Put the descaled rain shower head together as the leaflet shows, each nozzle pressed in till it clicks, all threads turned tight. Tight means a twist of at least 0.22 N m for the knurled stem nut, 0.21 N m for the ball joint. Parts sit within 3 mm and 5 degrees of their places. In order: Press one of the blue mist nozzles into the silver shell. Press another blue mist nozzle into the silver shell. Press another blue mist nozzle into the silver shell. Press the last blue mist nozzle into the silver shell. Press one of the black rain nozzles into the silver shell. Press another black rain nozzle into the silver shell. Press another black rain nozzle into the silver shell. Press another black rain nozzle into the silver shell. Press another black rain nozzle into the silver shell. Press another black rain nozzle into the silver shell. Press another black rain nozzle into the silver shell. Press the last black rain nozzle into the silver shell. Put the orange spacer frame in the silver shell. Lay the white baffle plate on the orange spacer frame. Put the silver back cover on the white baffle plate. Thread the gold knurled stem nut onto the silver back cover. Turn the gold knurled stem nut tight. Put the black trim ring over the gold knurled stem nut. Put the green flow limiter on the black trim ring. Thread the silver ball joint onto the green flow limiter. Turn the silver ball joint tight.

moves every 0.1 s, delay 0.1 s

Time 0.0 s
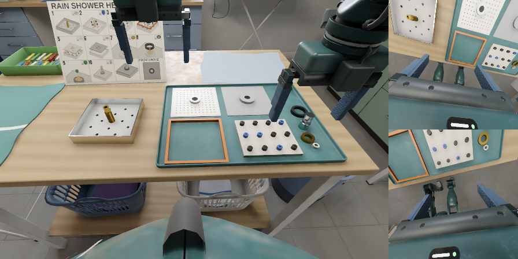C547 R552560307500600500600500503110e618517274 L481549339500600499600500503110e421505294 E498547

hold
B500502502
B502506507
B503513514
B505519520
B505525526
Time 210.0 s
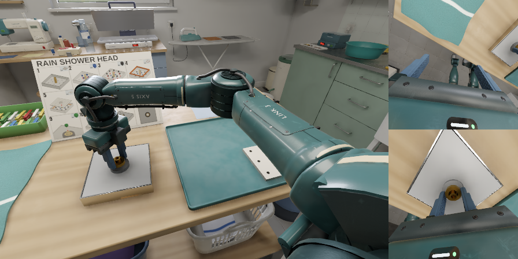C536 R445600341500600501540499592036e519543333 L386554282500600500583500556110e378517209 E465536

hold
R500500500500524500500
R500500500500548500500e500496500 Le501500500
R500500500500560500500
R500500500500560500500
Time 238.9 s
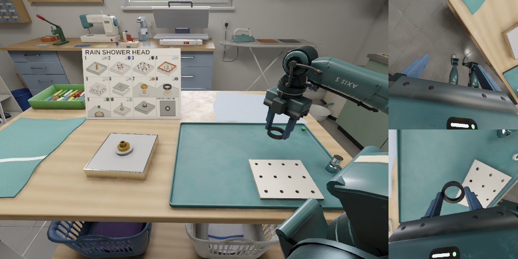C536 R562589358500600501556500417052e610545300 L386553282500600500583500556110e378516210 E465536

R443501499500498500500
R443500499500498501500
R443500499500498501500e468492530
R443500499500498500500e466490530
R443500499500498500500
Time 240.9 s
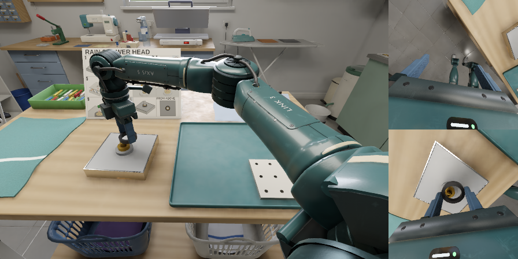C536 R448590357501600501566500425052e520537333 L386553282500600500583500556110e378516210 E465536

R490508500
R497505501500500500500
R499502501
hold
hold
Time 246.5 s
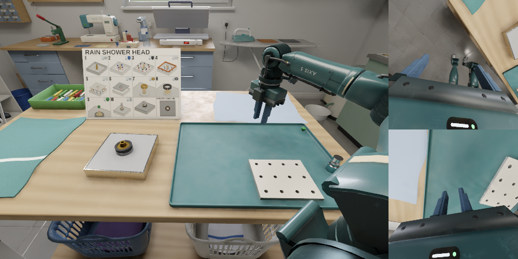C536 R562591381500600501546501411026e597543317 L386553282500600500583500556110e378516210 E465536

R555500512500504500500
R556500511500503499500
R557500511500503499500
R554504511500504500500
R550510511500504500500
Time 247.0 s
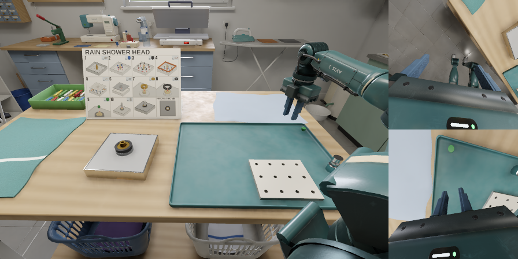C536 R592591387500600500540500408026e600543313 L386553282500600500583500556110e378516209 E465536

R539518509
R526524506501501499500
R513524504
R506518502
R501510501500500500500
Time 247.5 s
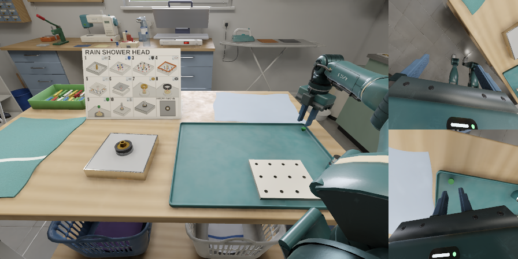C536 R607601390500600500537500407026e597545316 L386553282500600500583500556110e378516209 E465536

R500504500
hold
hold
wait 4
R499501500
hold
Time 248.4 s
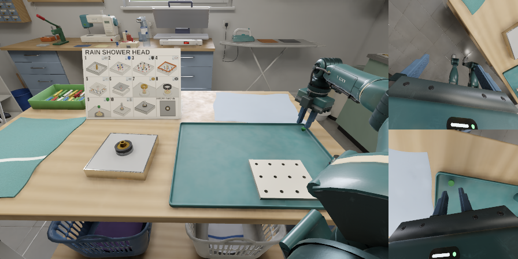C536 R607603390500600500537500407026e597545316 L386553282500600500583500556110e378516209 E465536

hold
hold
R502501500500503500500
R503501501500506500500
R505502503500510500500
R505504504500512500500
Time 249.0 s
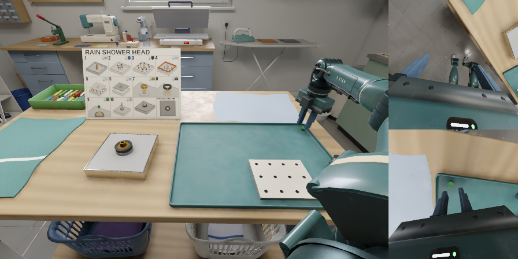C536 R608603391500600500532500405026e597545317 L386553282500600500583500556110e378516210 E465536

R506505503500513500500
R505506502500512500500
R504509502500509500500
R503512502500505500500
R503512501
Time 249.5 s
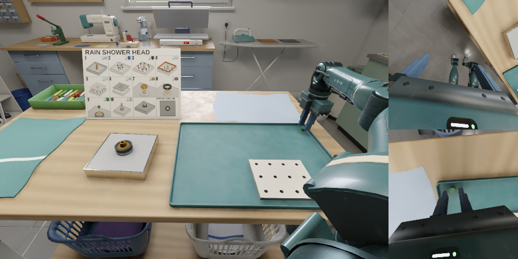C536 R610607392500600500513500401026e594546319 L386553282500600500583500556110e378516210 E465536

R501509500
R500505500
hold
hold
R500500500500500500474
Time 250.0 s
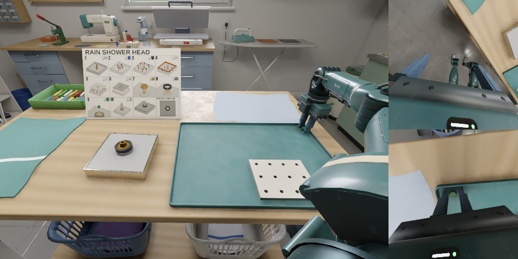C536 R611610392500600500512500401026e593548320 L386553282500600500583500556110e378516209 E465536

hold
hold
hold
R500498500
R500490500
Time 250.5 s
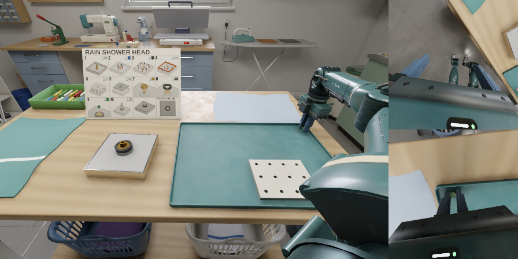C536 R611610392500600500512500401014e593548320 L386553282500600500583500556110e378516209 E465536

R500478500
R498463500
R494453499
R482453496500499500500
R469461493500497499500
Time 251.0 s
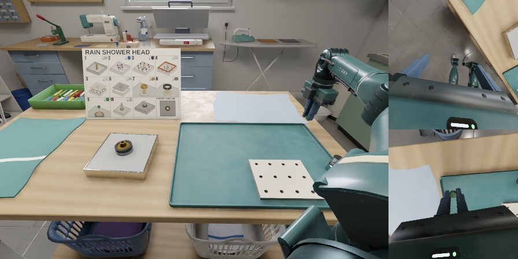C536 R609594392500600501512501401014e594544319 L386553282500600500583500556110e378516209 E465536

R456475490500495499500
R448489488499494500500
R445498488499494501500
R443500488499494501500
R443501488499494500500
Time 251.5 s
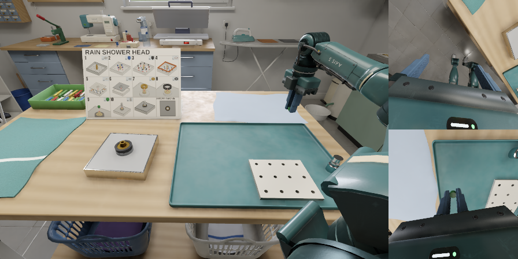C536 R585585387501600501521501402014e599542315 L386553282500600500583500556110e378516209 E465536

R443501488500494500500
R443501488500494501500
R444501488500494501500e488497510
R444501488499494500500e484496513
R444500488500494500500e482495514
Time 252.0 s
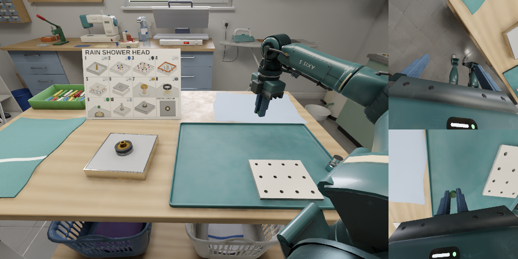C536 R555586381501600501531501405014e595543318 L386553282500600500583500556110e378517209 E465536

R444500488500494500500
R443500487500494501500
R444501487499494501500
R444501488500494500500
R444500488500494500500
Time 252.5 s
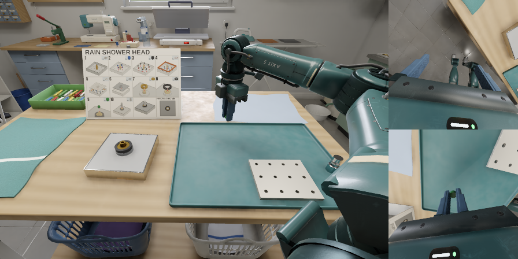C536 R526585375501600501541500409014e583541326 L386553282500600500583500556110e378516209 E465536

R443500488500494500500
R444501488500494501500
R444501487500494501500
R444500487500494500500
R444500487500494500500e456496508
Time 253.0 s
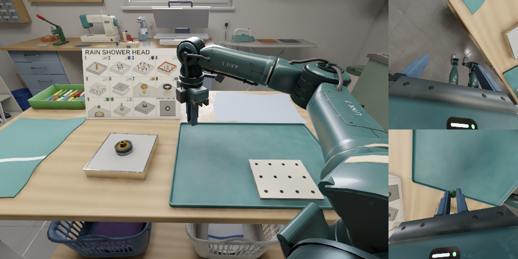C536 R497585369501600501551500414014e564540335 L386553282500600500583500556110e378516209 E465536

R444501487500494500500e452496506
R444500488500494500500e452495502
R444500488500494500500
R445500488500494501500
R446502487500494501500
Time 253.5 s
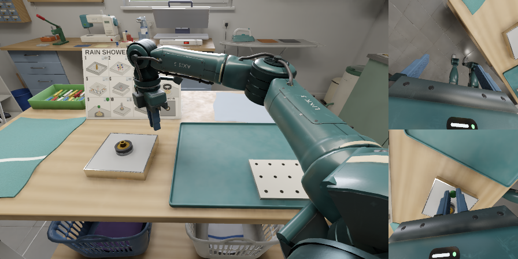C536 R468585363502600501560500420014e539538337 L386553282500600500583500556110e378516209 E465536

R450503488500495500500
R458504490501496500500
R468507493501496501500
R480508496
R490508498
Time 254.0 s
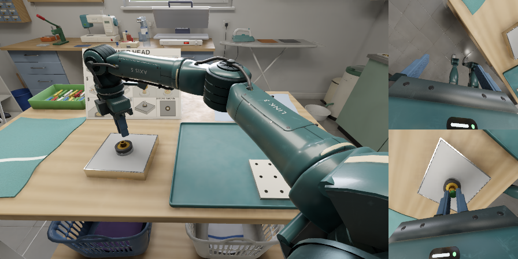C536 R446587358501600501566500425014e516539332 L386553282500600500583500556110e378516210 E465536

R496506499500500500500
hold
hold
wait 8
R500499501
hold
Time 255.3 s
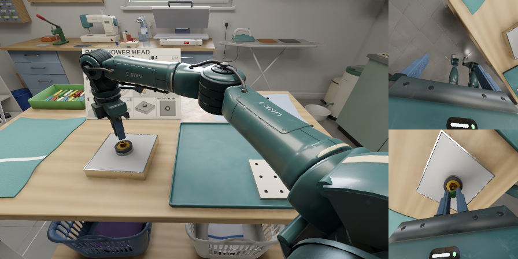C536 R444589358501600501567500425014e513540331 L386553282500600500583500556110e378516209 E465536

R500499500
hold
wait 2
R500502500500500501500
R499503499501500502500
R499505499
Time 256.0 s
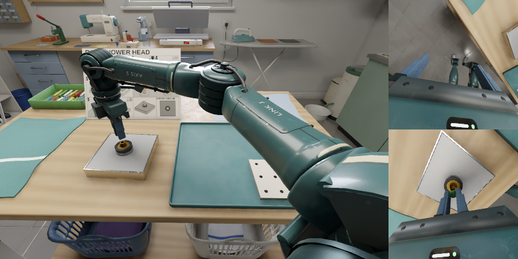C536 R444589358500600502567501425014e513540331 L386553282500600500583500556110e378516209 E465536

R500505500
R500506500
R500506500
R500506500
R500506500
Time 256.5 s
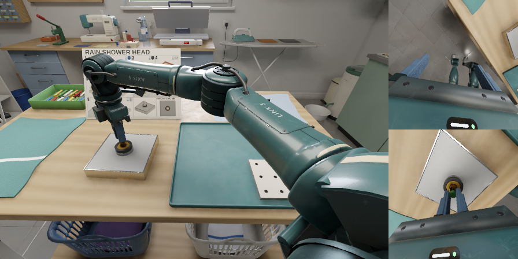C536 R444592358499600502567502425014e514541331 L386553282500600500583500556110e378516209 E465536

R500506500
R500506500
R500505500
R500505500
hold
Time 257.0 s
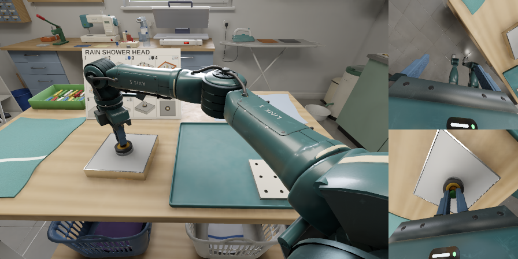C536 R444595358499600502567502425014e514543332 L386553282500600500583500556110e378516209 E465536

R500500500
hold
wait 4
R499500500500500500510
hold
hold
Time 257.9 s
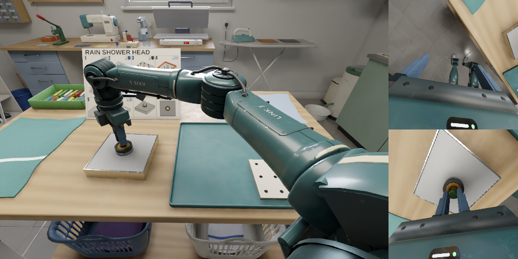C536 R444595358499600502567502425023e514543332 L386553282500600500583500556110e378516209 E465536

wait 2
R500495500
R500490500
R500485500
R500485500
R500488500
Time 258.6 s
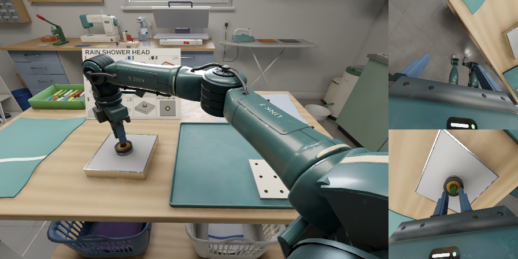C536 R444591358499600502567502425024e514541331 L386553282500600500583500556110e378516209 E465536

R500492500
R501496500
R500498500
hold
hold
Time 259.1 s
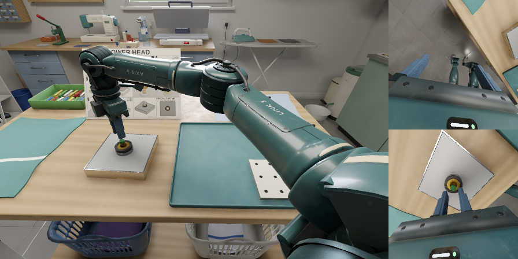C536 R444587358499600502567502425024e514539331 L386553282500600500583500556110e378516209 E465536

hold
B499504496
B498510489
R500500500 B497515483
B497513484
hold
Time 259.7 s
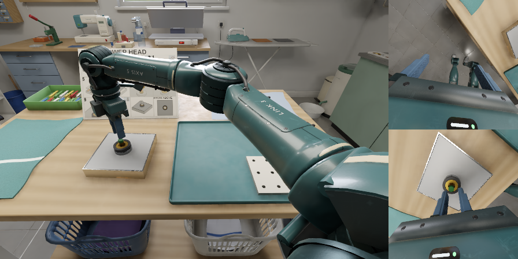C536 R444587358499600502567502425024e514539332 L386553282500600500583500556110e379516209 E465536

hold
hold
hold
hold
R510500499500499500517
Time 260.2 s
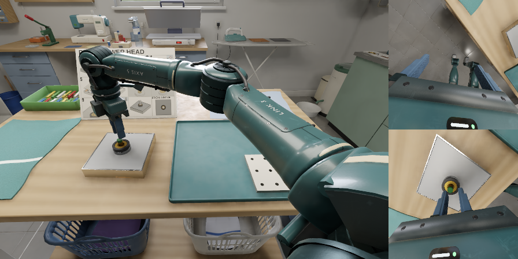C536 R444587358499600502567502425024e514539331 L386553282500600500583500556110e378516210 E465536

R522500499
R537500499500498500500
R547500499500496500500
R553500499500496500500
R556500498500496500500
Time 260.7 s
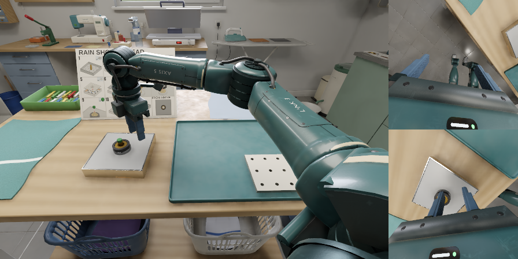C536 R460588357499600503570503428041e529539336 L386553282500600500583500556110e378516209 E465536

R557500497499496499500
R558500497499495499500
R557500498499495499500
R557500498500496500500
R557500498500496500500
